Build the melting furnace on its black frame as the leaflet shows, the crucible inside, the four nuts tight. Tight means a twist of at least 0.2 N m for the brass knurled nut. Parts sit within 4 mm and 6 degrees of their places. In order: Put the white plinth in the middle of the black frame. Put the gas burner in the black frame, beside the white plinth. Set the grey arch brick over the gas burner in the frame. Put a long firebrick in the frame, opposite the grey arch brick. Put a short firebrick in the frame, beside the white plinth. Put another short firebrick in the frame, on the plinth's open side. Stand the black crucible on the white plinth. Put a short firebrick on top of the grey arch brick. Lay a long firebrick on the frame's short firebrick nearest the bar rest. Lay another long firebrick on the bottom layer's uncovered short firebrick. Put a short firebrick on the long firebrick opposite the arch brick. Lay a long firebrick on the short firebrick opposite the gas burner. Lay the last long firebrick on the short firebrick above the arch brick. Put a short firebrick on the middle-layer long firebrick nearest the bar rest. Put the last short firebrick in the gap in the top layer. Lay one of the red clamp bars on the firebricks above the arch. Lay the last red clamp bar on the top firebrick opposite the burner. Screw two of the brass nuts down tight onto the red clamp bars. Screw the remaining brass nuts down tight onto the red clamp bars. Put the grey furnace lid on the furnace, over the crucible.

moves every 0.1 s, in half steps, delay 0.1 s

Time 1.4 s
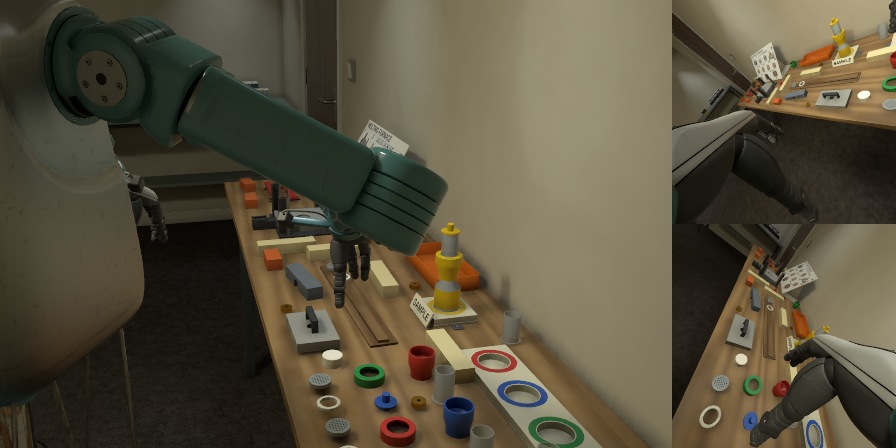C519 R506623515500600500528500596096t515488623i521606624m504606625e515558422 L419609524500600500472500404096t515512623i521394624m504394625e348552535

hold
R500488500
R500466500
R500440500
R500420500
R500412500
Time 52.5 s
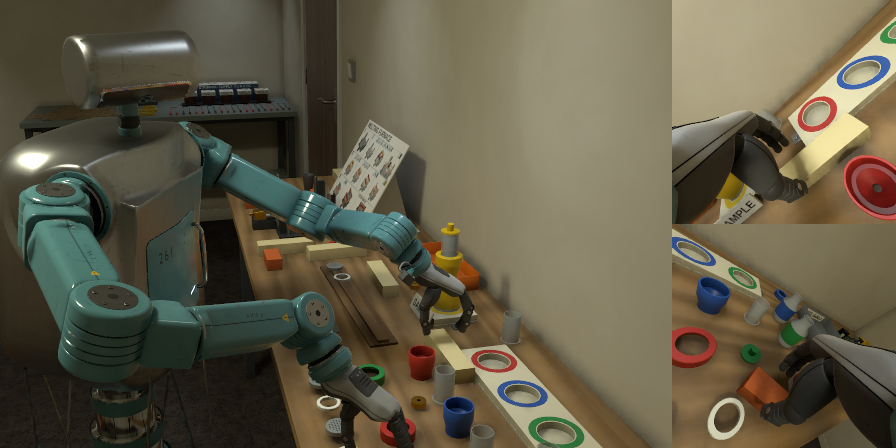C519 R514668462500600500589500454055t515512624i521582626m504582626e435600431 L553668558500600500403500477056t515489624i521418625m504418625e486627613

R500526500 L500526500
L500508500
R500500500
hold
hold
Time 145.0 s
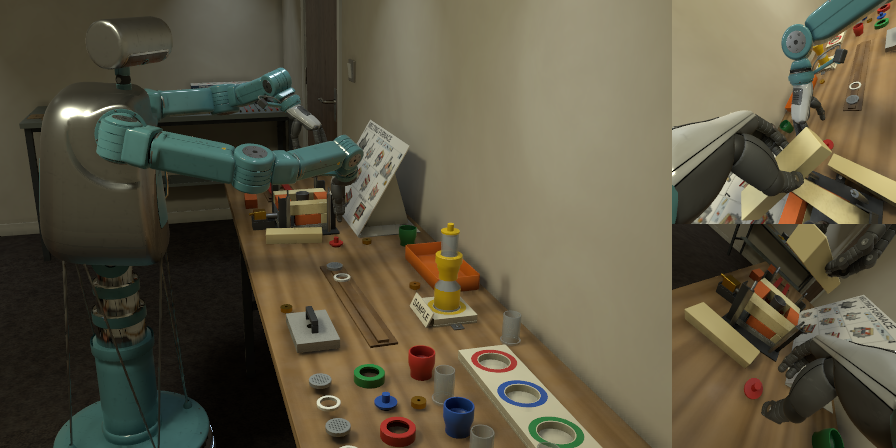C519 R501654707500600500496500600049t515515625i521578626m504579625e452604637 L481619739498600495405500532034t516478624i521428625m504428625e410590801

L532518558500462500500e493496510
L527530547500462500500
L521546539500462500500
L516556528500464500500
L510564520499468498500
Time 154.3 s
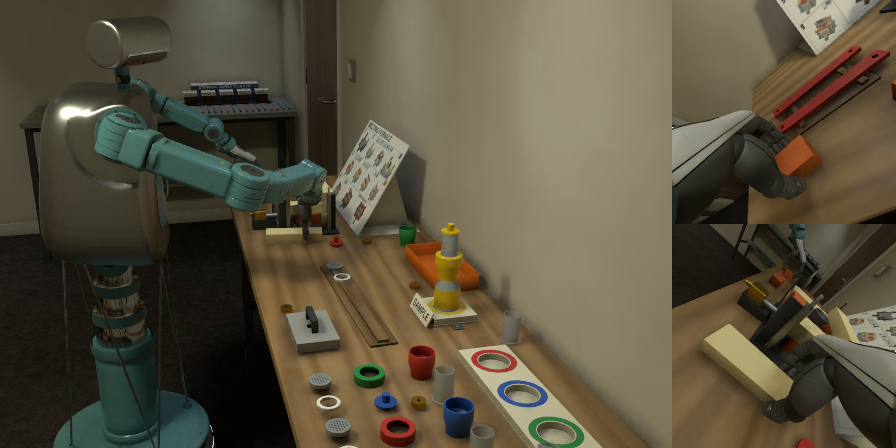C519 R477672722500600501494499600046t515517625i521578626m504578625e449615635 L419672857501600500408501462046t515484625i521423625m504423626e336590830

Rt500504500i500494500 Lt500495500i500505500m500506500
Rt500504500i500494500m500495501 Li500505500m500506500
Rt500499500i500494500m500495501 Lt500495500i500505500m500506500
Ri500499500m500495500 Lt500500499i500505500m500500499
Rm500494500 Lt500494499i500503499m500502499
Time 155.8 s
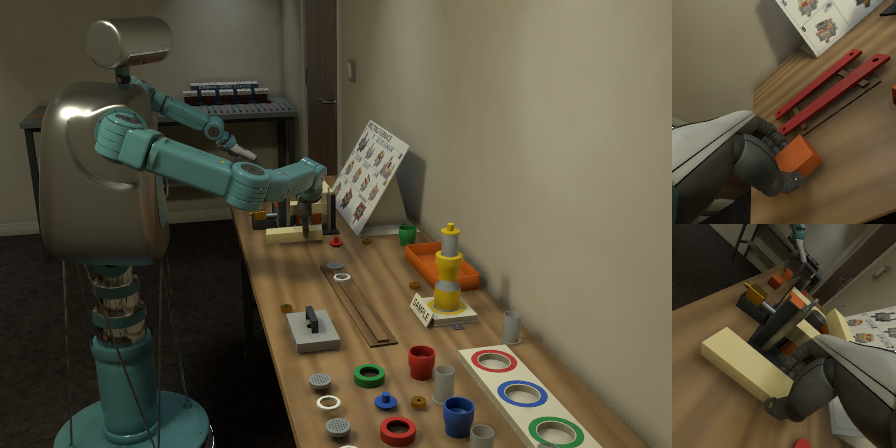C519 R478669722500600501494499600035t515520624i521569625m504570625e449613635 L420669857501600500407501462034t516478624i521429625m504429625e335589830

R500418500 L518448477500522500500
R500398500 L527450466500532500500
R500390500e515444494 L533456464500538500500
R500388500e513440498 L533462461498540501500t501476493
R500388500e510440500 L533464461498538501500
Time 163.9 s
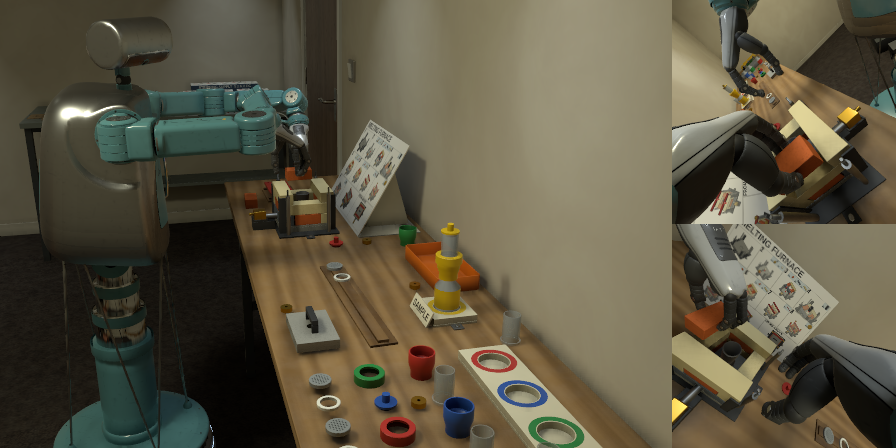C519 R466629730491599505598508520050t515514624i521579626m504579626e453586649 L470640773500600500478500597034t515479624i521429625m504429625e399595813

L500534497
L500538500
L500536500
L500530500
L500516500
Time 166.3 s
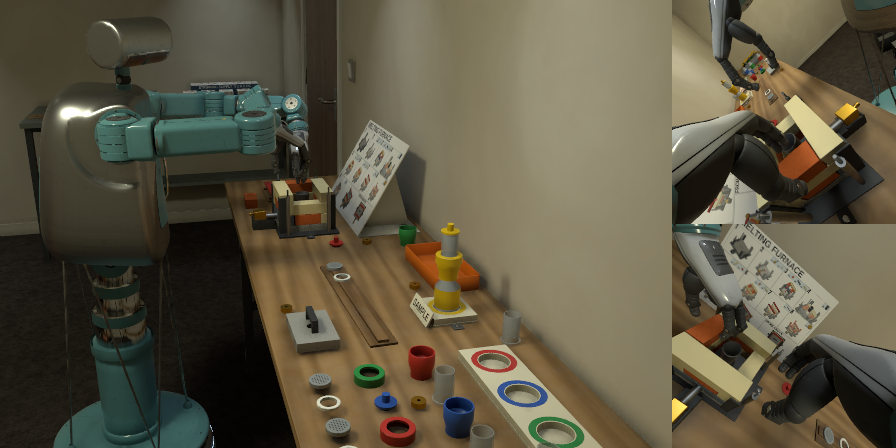C519 R466629730491599505598508520050t515514624i521579626m504579626e453585649 L468642774499600500471500596056t515489625i521418625m504418625e396595815

L465476530500466500500
L463484531500462500500
L463488531500462500500
L463486531500464500500
L462486530500464500500
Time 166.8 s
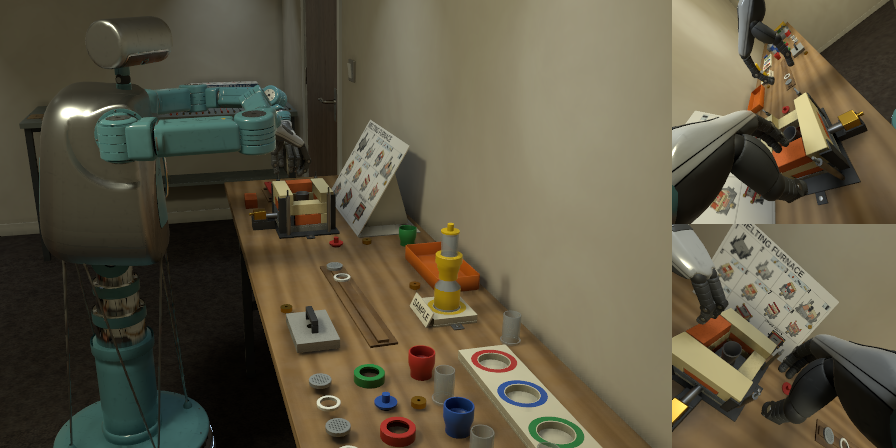C519 R466629730491599505598508520050t515514624i521579626m504579626e453586649 L459638782500600500442500581056t515489625i521418625m504418625e380592825

L464488529500464500500
L465492530500462500500
L463498531500462500500
L463504531500464500500
L463512531500464500500
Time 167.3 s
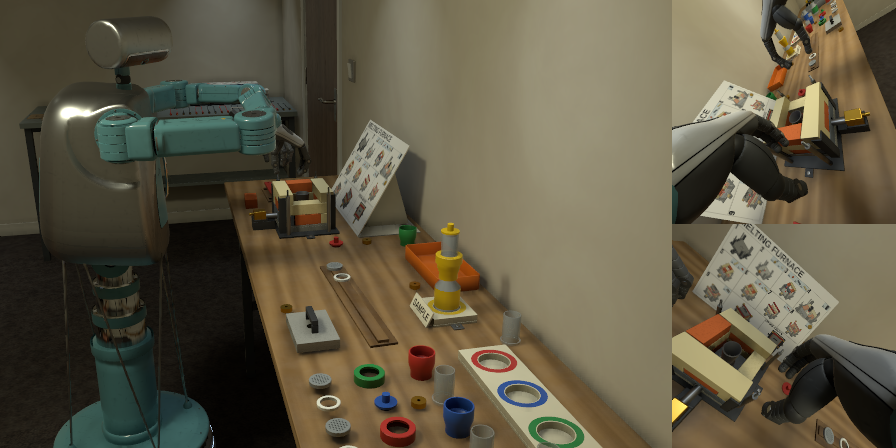C519 R466629730491599505598508520050t515514624i521579626m504579626e453586649 L449636790500600500418500557056t515489625i521418625m504418625e363590830

L463520531500462500500
L463528531500462500500
L465534530500464500500
L465536530498464501500
L463538531500464500500
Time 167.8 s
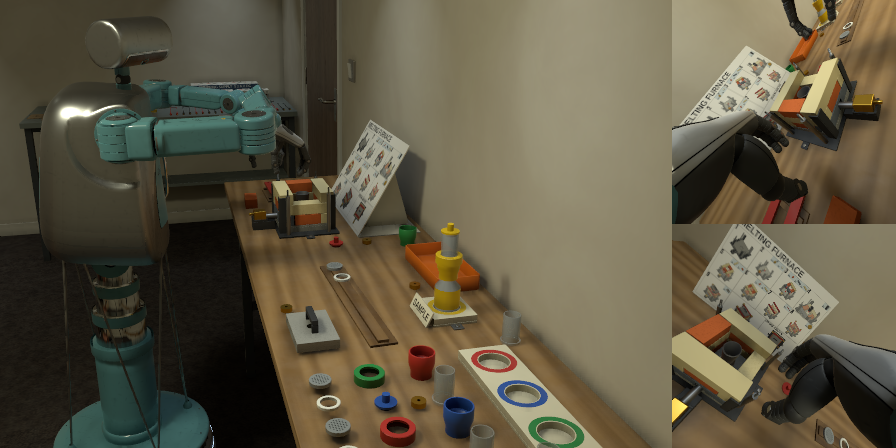C519 R466629730491599505598508520050t515514624i521579626m504579626e453586649 L440643798500600500404500526056t515489625i521418625m504418625e349590831

L462538530500464500500
L464538529500462500500
L467536529500464500500
L470534527500468500500
L474528522501474502500
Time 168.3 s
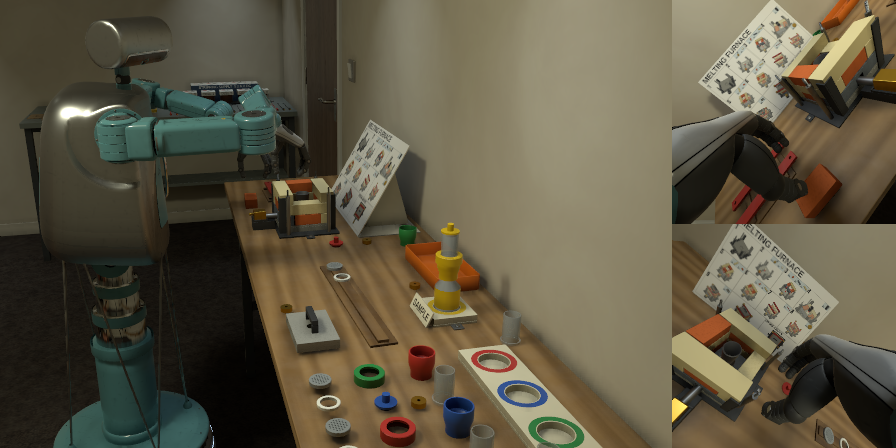C519 R466629730491599505598508520050t515514624i521579626m504579626e453586649 L431653806501600500400501494056t515489625i521418625m504418625e340589831

L480522517501480502500
L488514511500486500500
L494506505
hold
hold
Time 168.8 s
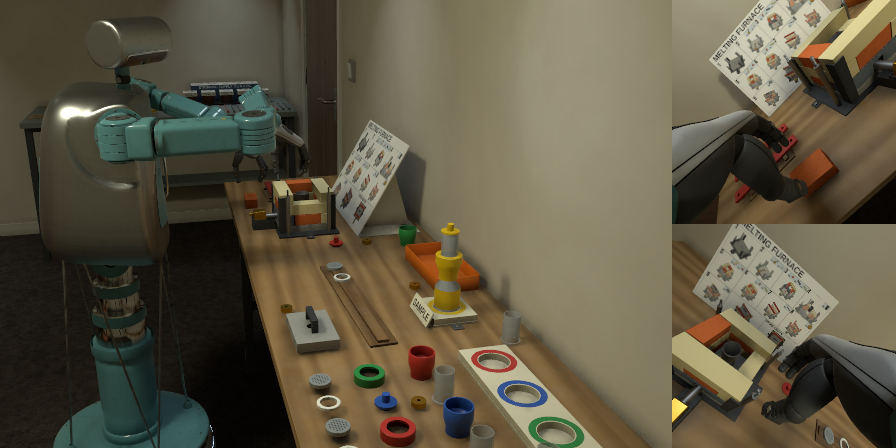C519 R466629730491599505598508520050t515514624i521579626m504579626e453586649 L428656808500600500401500484056t515489625i521418625m504418625e337589830

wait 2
L500518500
L502538499
L502554499
L502558499498500501500
L500556500
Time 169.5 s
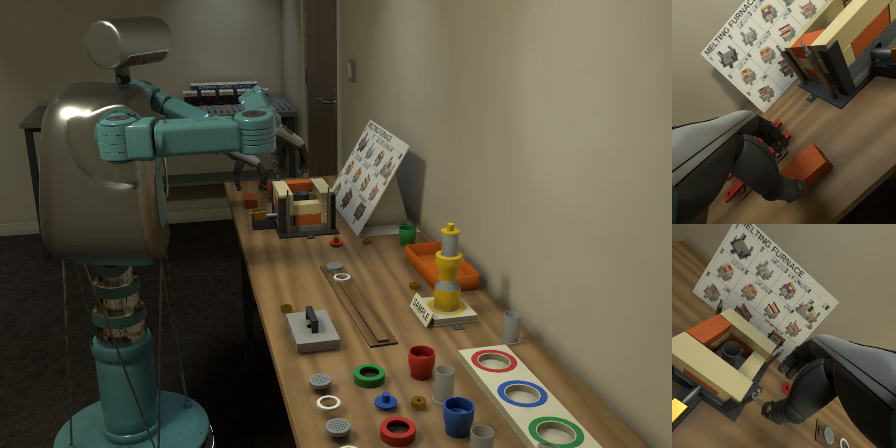C519 R466629730491599505598508520050t515514624i521579626m504579626e453586649 L428666808500600500401500484056t515489625i521418625m504418625e341592831

L500546500
L500526500
L500508500
hold
hold
L500500500t500493500i500505500m500505500
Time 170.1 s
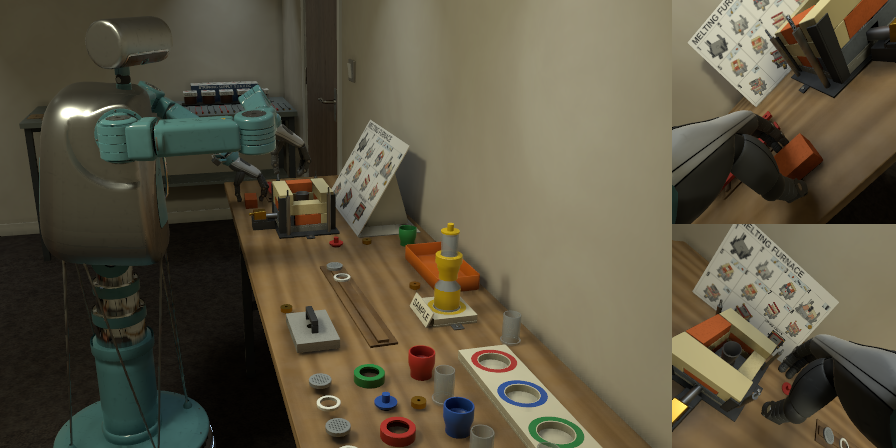C519 R466629730491599505598508520050t515514624i521579626m504579626e453586649 L428673808500600500401500483056t515489625i521418625m504418625e343593831

hold
Li500505500m500505500
Lt500495500i500505500m500505500
Lt500496500i500505500m500505500
Lt500496500i500505500m500505500
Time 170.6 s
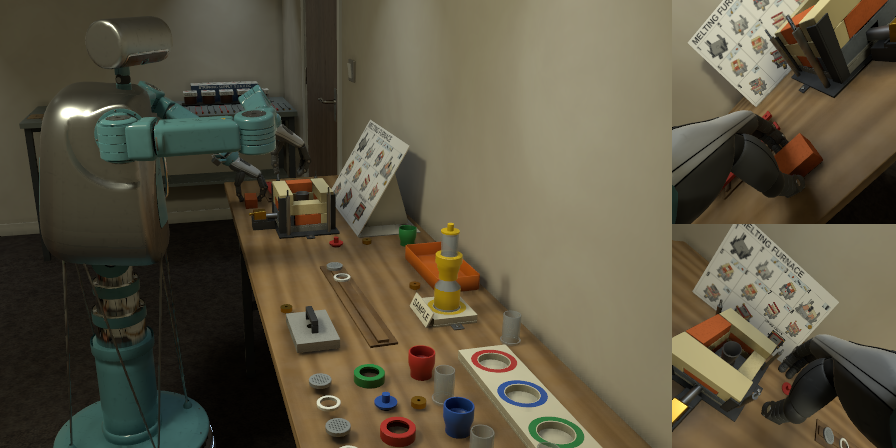C519 R466629730491599505598508520050t515514624i521579626m504579626e453586649 L428673808500600500401500483040t515481625i521426625m504425625e343593831

Lt500496500i500505500m500505500
Lt500501500i500501500m500502500
Lt500493498i500504499m500502499
Lt501486497i500508498m500503498
Lt501480495i499511497m500505498
hold
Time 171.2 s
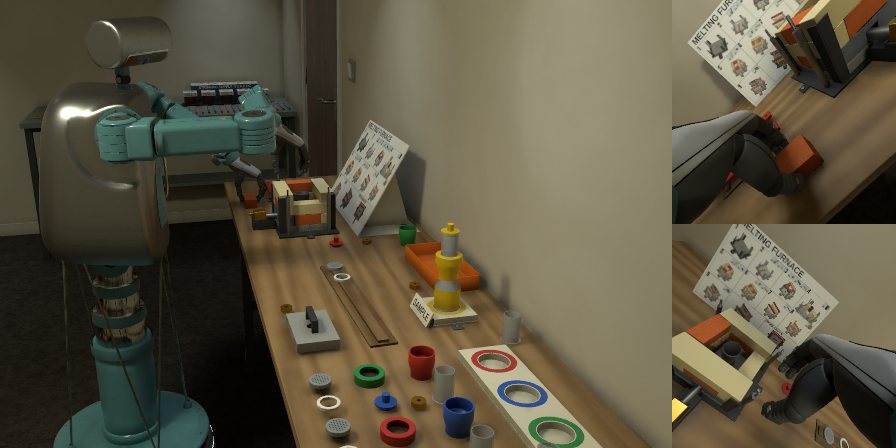C519 R466629730491599505598508520050t515514624i521579626m504579626e453586649 L428673808500600500401500483035t515479624i521428625m504428625e343593831

R500498500 L500496500i499511498m500506499
R502494496 L500492500
R502490489 L502482499
R504484482 L500470497
R506474471e501480474 L502454486500508500500
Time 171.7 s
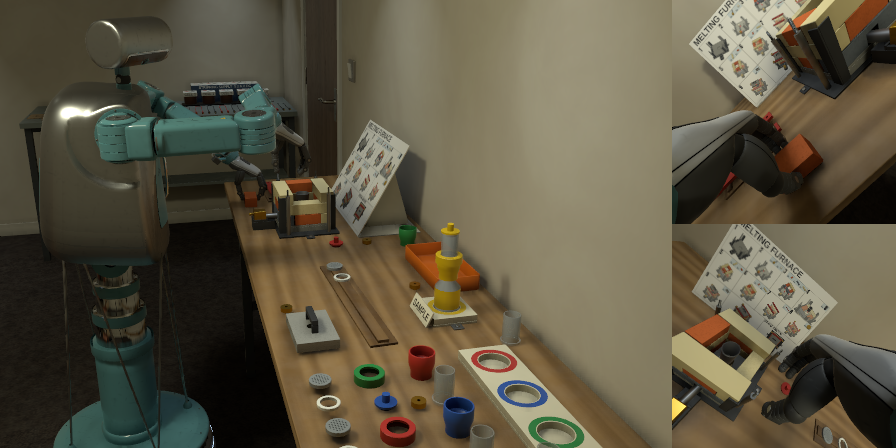C519 R466627729491599505598508521050t515514624i521579626m504579626e453585647 L428670808500600500401500483035t515478624i521428625m504428625e342592831

R511462457 L504440468500520500500
R512454449 L506432451500528500500
R512456449 L509434441500534500500
R510460456 L509436437500536500500
R509470464 L509438437500536500500
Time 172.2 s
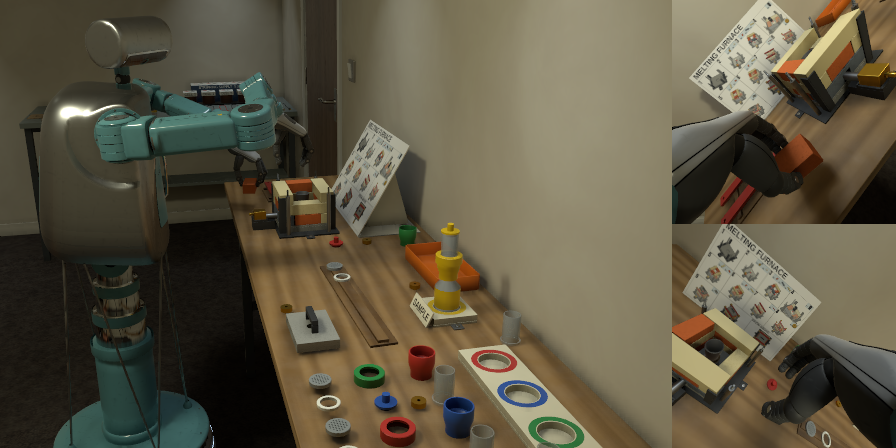C519 R469617717491599506598508520050t515514624i521579626m504579626e453579636 L429654797500600500400500505035t515478624i521428625m504428625e342590831

R506480478 L510438436500538500500
R503492490 L513440436500538500500
L515446439500536500500e544492503
L520452439498536501500e553490501
L528460440498538501500e565490497
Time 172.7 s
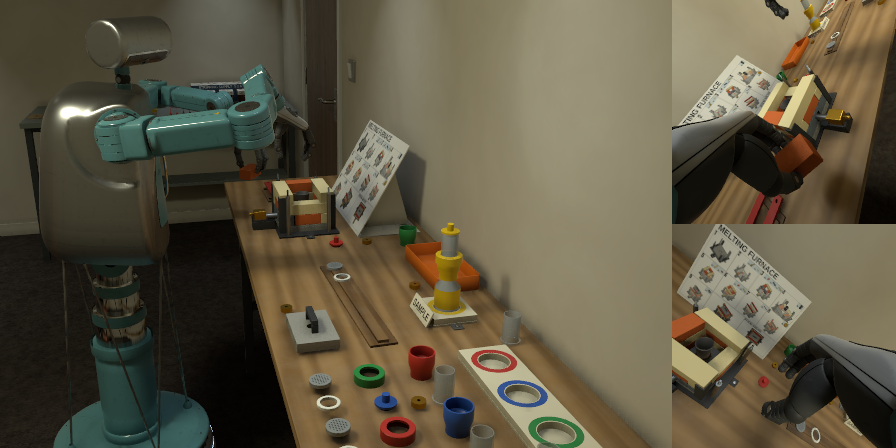C519 R470614713491599505598508521050t515514624i521579626m504579626e453578633 L433639781500600501408500538035t515478624i521428625m504428625e352589831

L535468443500538500500
L542478445500536500500
L548486448499536498500
L557494449499536498500
R500500500 L562504450500536500500
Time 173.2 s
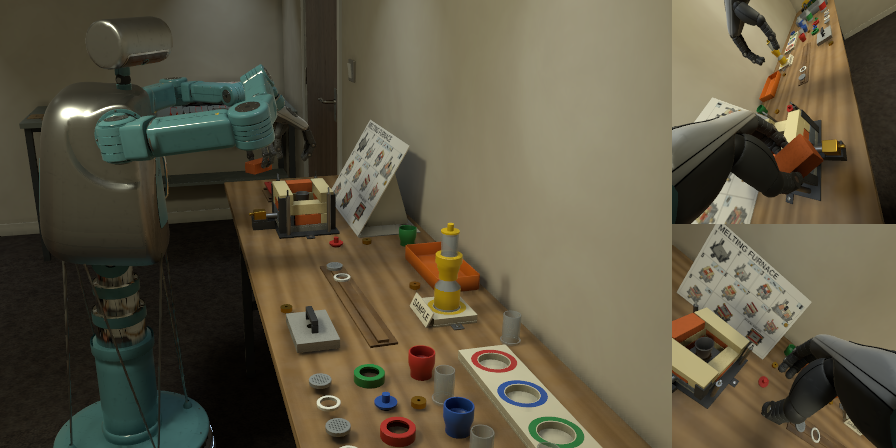C519 R470613713491599505598508520050t515514624i521579626m504579626e453578634 L443632766500600500426500567035t515478624i521428625m504428625e373588828

L568512451500538500500
L572516453500538500500
L575518453499536498500
L575520453499536498500
L572518456499534498500
